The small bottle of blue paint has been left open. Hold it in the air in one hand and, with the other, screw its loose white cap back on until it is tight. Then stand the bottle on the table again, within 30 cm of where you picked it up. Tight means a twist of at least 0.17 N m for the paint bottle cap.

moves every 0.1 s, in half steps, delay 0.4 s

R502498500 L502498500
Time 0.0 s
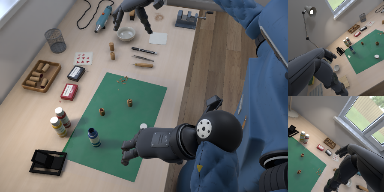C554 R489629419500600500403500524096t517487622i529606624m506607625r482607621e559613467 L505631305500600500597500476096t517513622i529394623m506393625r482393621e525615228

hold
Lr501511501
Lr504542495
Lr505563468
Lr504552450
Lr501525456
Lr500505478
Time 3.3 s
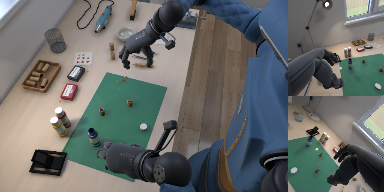C554 R493653392500600500400500498054t517510624i527581625m506581625r487540567e550625461 L483650316495587549600508496056t517488624i527416625m506416625r487460566e534632218

R510556443498482502500t500501500i500502500m500501500r500500501 L456544522534486501500
R512558447500482500500r500500501 L458546522534488501500
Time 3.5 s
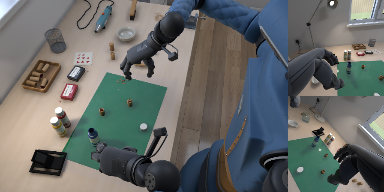C554 R494659386500600500400500492053t517511624i527581625m506581625r487540567e548627458 L477655318493580560600508501059t517490623i527416625m506415625r487460567e535635218

R511564455500482500500 L458550522534488501500
R509570465500482500500e494538485 L464554523534488501500e488558525
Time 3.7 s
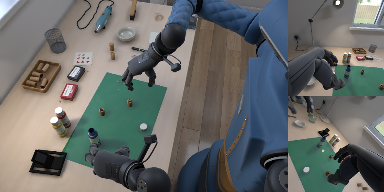C554 R495665379500600501401500485047t517514624i526578624m506578624r487540566e546631456 L471659321489572569599508507059t517491623i527415625m506415625r487460567e535638219

R508574475498482500500e499540492 L473558522534488501500e494568527
R504570486498486502500e506542499 L481558519532488501500
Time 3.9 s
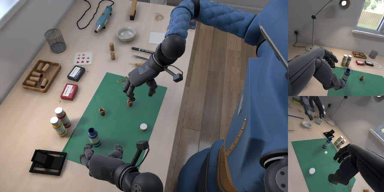C554 R496672373500600500402500478050t517513623i527580625m506580624r487540567e543635452 L466664323486562577599507513060t517491623i527415625m506415625r487460567e533643220

R503564494500490502500 L487558518530488500500
R502546498500492500500 L494550513520492501500
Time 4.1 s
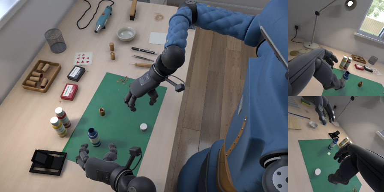C554 R497679368500600500404500471050t517513624i527581625m506580624r487540567e543639450 L461670326482552584598505518060t517491623i527415625m506415625r487460567e532649223

R504532501 L499540510508496501500
R504518503 L499522508
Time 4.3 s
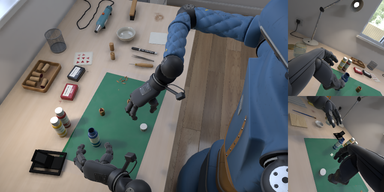C554 R498688365500600500406500465050t517513624i527581625m506580624r487540567e543644450 L458677328479541589597503522060t517491623i527415625m506415625r487460567e533657225

hold
hold
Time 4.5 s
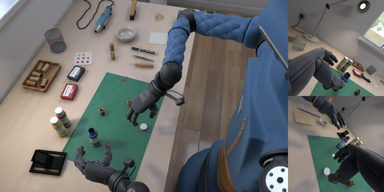C554 R498695365500600500408500462050t517513624i527581625m506580624r487540567e544647450 L457683330476531592597500526060t517491623i527415625m506415625r487460567e535666228

hold
hold
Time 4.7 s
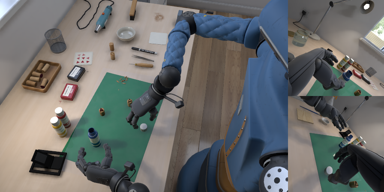C554 R498698365500600500408500461050t517513624i527581625m506580624r487540567e544649450 L456687331474529592596500527060t517491623i527415625m506415625r487460567e535669230

hold
R502494502 L504494501
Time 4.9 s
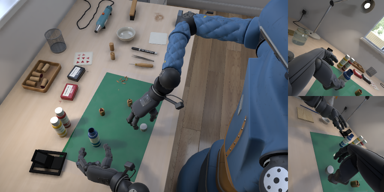C554 R498698365500600500408500461050t517513624i527581625m506580624r487540567e544649450 L456687331474529592596500527060t517491623i527415625m506415625r487460567e535669230

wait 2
R504498501
hold
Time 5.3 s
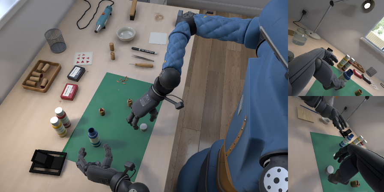C554 R498698365500600500408500461050t517513624i527581625m506580624r487540567e544649450 L456687331474529592596500527060t517491623i527415625m506415625r487460567e535669230

L502498502
R502502502 L499502508
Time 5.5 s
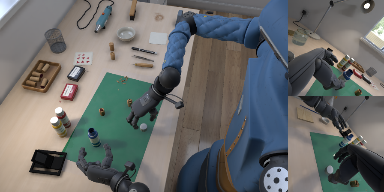C554 R498698365500600500408500461050t517513624i527581625m506580624r487540567e544649450 L456687331474530592596500527060t517491623i527415625m506415625r487460567e535669230

R502506502 L497508518
R502514502 L496516530
R502522502 L492524539
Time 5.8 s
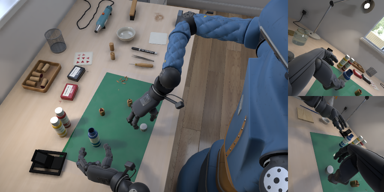C554 R498698365500600500408500461050t517513624i527581625m506580624r487540567e544649450 L456687331474529592596500527060t517491623i527415625m506415625r487460567e535669230

R502528502 L491528549
R502528500t500503500i500497500m500497500 L491528551t500497500i500502500m500503500e480532552
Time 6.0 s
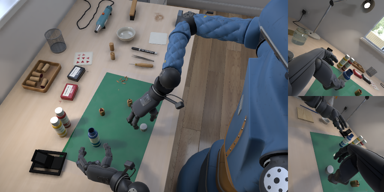C554 R498699365500600500408500461050t517513624i527581625m506580624r487540567e545649450 L456688333474529592596500527060t517491623i527415625m506415625r487460567e535670231

R504522501t500505500i500495500m500495500 L492520543t500495500i500504500m500505500e484522542
R504514501t500505500 L494512529t500495500i500504500m500505500e487516533
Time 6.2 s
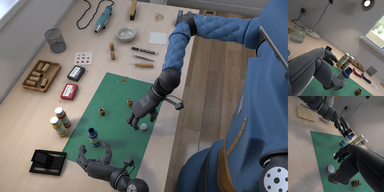C554 R498702365500600500408500461050t517513624i527581625m506580624r487540567e545651450 L454692338474530592596500527060t517491623i527415625m506415625r487460567e533674235

R502506500t500505500i500495500m500495500 L497506518t500495500i500505500m500505500e493510521
R502502500t500504500i500495500m500495500 L501502510t500496500i500505500m500505500e496506512
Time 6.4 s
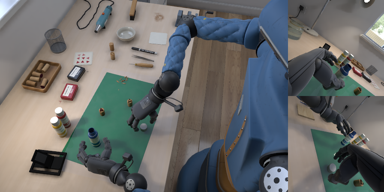C554 R498705365500600500408500461049t517514624i527580625m506580624r487540567e546653450 L453695343475529592596500527059t517491623i527415625m506416625r487460567e532677241

R502498500t500504500i500495500m500495500 Lt500496500i500505500m500505500e497502508
Rt500504500i500495500m500495500 Lt500496500i500505500m500505500
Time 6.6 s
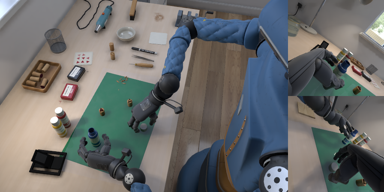C554 R498707365500600500408500461042t517517624i526577625m506576624r487540567e546654450 L452696346474529592596500527052t517488624i527418625m506419625r487460567e530679244

Rt500505500i500495500m500495500 Lt500496500i499505500m500505500
Rt500505500i500495500m500495500 Lt500496500i499505500m500505500
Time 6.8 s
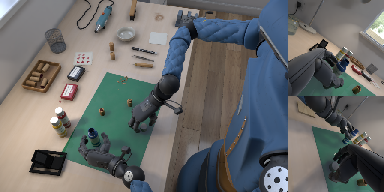C554 R498707365500600500408500461037t517520624i526574625m506573624r487540567e546654450 L452697347474529592596500527047t517485624i526421625m506422625r487460567e530680245

Rt499505500i500495500m500495500 Lt500496500i499506500m500505500
Rt499505500i500495500m500495500 L502496500t500496500i499506500m500505500
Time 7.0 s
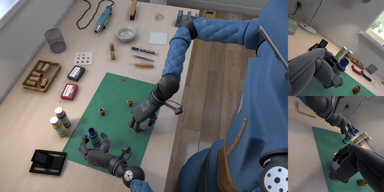C554 R498707365500600500408500461032t517522624i526571625m506570624r487540567e546654450 L452697347474530592596500527042t517483624i526424625m506425625r487460567e530680245

Rt500500499i500499500m500495500 Lt500496500i499506500m500501500
Rt501505498i500498499m500499499 Lt500501500i500503500
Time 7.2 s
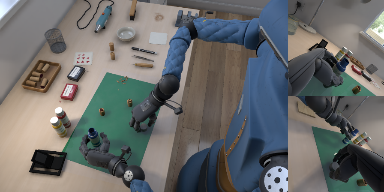C554 R498707366500600500408500461026t517525624i525568625m506567624r487540567e546654450 L452697347474530592596500527036t517481624i526427625m506428625r487460567e530680245

Rt501509498i500497499m500498499r500500498 Lt500496499i500502499m500503499
Rt501513497i500495499m500497498r500500497 Lt500491498i500504498m500505498r500500497
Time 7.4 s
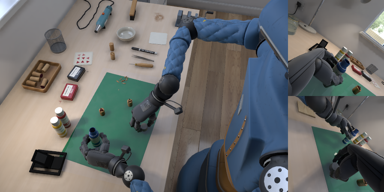C554 R498707366500600500408500461023t516526624i525566625m506565625r487540567e546654450 L452697347474530592596500527032t517479624i526431625m506430625r487460567e530680245

Lt501488497i500504498m500506498
R502490502m500495498r500500497 Lt501489498i500505499r500500497
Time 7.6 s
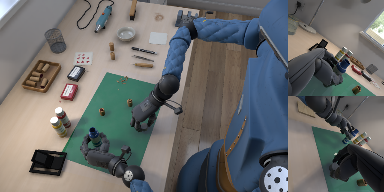C554 R498707366500600500408500461023t517525624i525565625m506564625r487540567e546654450 L452697347474530592596500527032t517480624i525432625m506430625r487460567e530680245

R503480505i500494498r500500497 L504494501r500500497
R505460509500492502500r500500497e500472514 L504492501r500500497
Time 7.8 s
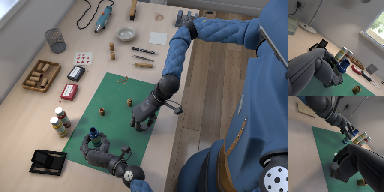C554 R498707366500600500408500461021t517527623i525566625m506565625r487540565e546654450 L452697347474530592596500527031t517479623i525432625m506431625r487460566e530680245

R506442511499484504500e503458523 L502490500r500500497
R506434513499474504500r500500497 L502486500
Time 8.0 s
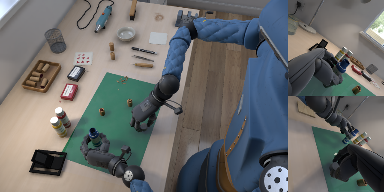C554 R498707366500600500408500461021t517528623i525566625m506565625r487540564e546654450 L452697347474530592596500527030t517478623i525432624m506432624r487460564e530680245

R506434513499468504500 L502482500r500500497
R506438513499464504500 L502478500
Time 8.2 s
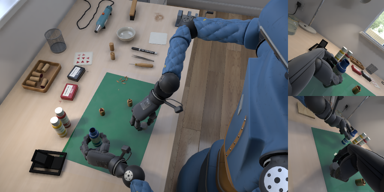C554 R498703366500600500409500459021t517528623i525566625m506565624r487540562e546651451 L452696347474530592596500527030t517478623i525433625m506432624r487459562e530680245

R506444511499464504500r500501498 L502472500500502500500
R505450511497466506500 L506468503500506500500r500499498
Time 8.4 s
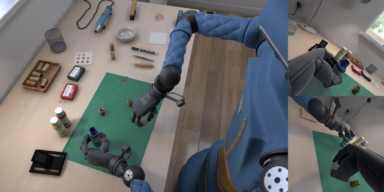C554 R499694368498600500415498447021t517528623i525566624m506565624r487540560e547646455 L452695347474530592596500527030t517478623i525433625m506432624r487460560e530679245

R505454511497466506500 L509466507500510500500
R505456509499464504500m500494498r500501499 L514468516500514500500
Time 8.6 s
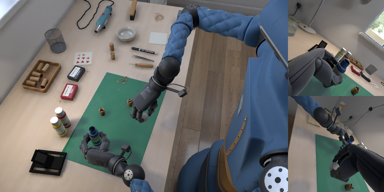C554 R499689369497600499421497439021t517528623i525566624m506565624r487540559e548642458 L452693347474530592596500527030t517478623i525433625m506432624r487459559e529678244

R503456508499464504500 L517474521500514500500r500498499
R503460508499464504500 L523484526498514500500
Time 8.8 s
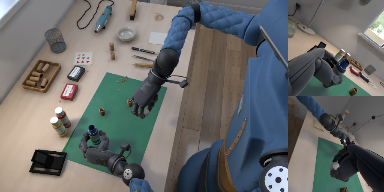C554 R499684370495600498430495429020t517528623i525565624m506565624r487541558e550639460 L453690348476530592597500525030t517478623i525433625m506432624r487459558e528676243

R503462510499464506500e503486505 L526492528498514502500e485488508
R498462514499466506500e502490502 L526496530500512502500e486492510
